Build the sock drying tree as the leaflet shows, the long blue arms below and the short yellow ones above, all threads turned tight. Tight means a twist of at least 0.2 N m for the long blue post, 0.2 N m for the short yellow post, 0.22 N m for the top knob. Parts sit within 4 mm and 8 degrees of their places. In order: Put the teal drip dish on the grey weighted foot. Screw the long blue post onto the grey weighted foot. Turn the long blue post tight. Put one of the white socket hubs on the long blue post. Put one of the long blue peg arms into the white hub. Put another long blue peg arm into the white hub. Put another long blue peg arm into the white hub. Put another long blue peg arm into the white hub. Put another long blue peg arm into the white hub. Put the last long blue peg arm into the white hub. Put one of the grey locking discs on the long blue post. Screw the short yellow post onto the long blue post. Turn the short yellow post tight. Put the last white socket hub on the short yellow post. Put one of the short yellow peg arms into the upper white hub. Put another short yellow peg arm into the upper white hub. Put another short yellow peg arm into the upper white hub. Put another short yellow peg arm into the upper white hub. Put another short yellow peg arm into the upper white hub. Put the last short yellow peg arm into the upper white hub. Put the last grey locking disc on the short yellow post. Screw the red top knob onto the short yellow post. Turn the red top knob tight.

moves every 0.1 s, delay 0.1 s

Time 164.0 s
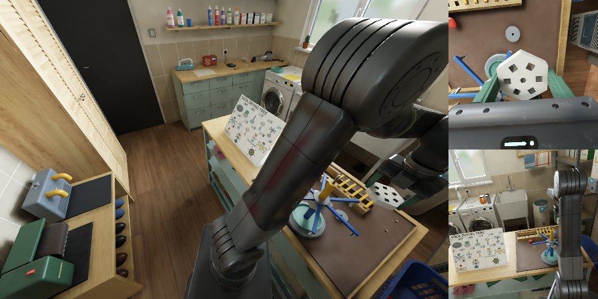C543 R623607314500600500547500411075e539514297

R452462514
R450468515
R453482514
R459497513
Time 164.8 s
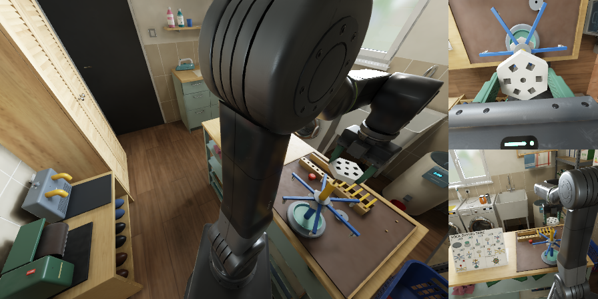C543 R592593324500600500547500412075e511508287

hold
hold
R500500500
R500501500
R499502500
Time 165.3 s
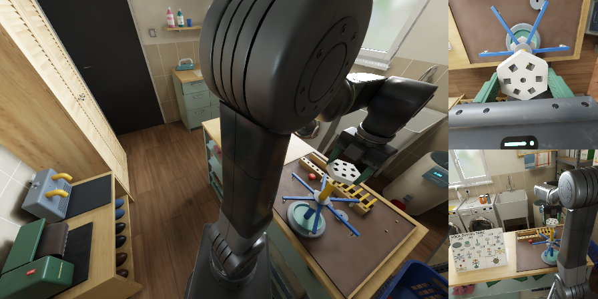C543 R591594324500600500547500412075e511508287

R499503500
R499505500
R499508500
R499512500
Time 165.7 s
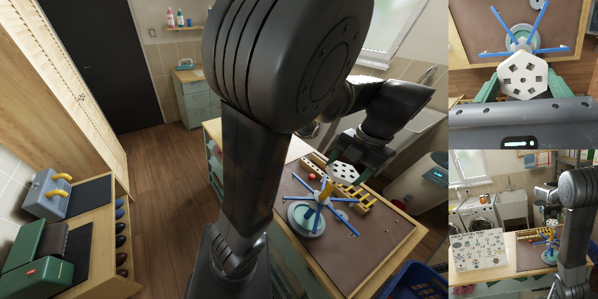C543 R591596324500600500547500412075e512508287

R499516500
R500518500
R499517500
R499513500
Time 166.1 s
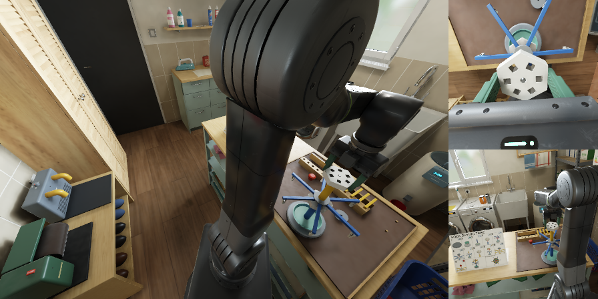C543 R591602324500600500547500412075e514508288

R499508500
R499503500
hold
hold
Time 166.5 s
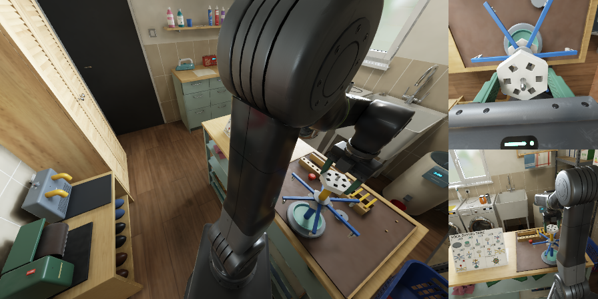C543 R591606324500600500547500412075e515509289

R500500500500500499511
hold
R499500500
hold
R499492500
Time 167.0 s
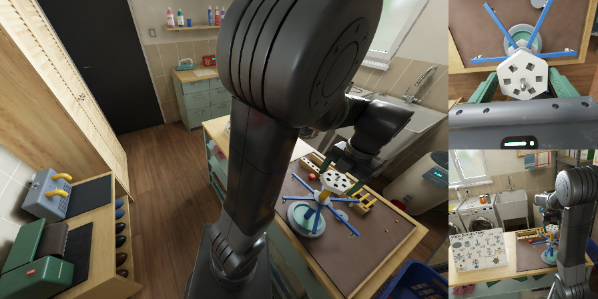C543 R591607324500600500547500412086e515509289

R500479501
R511475506
R529482515
R544497523500500501460
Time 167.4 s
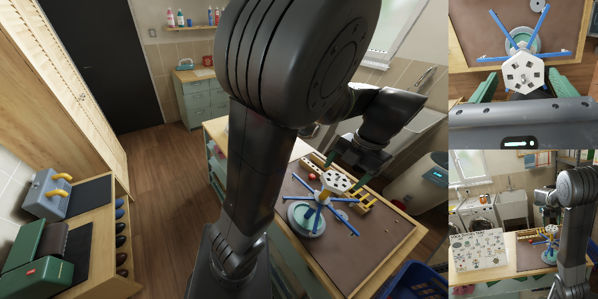C543 R595598326501600500547500411086e515508289

R549511526500500501460
R549520526500500500460
R547525525
R545529524501500499460
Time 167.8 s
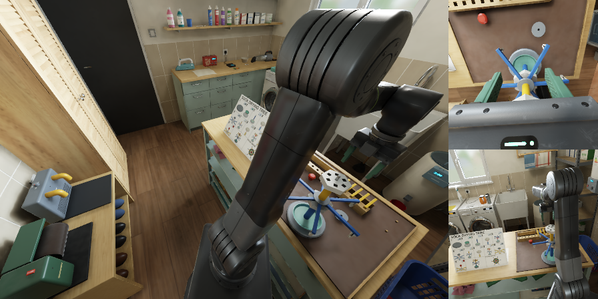C543 R616604337499600500547500411061e533513301

R543532523501500499471
R541535521
R539538520
R536541519
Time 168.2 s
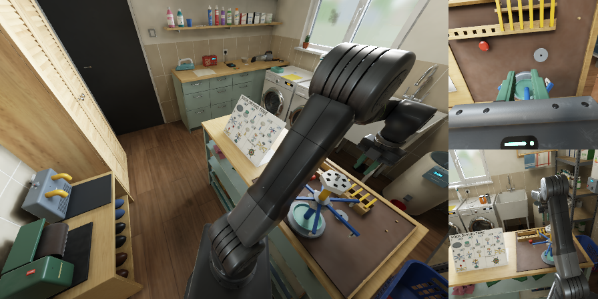C543 R635618347499600500547500411021e553523314

R533544518
R530547516
R525550513
R519549509
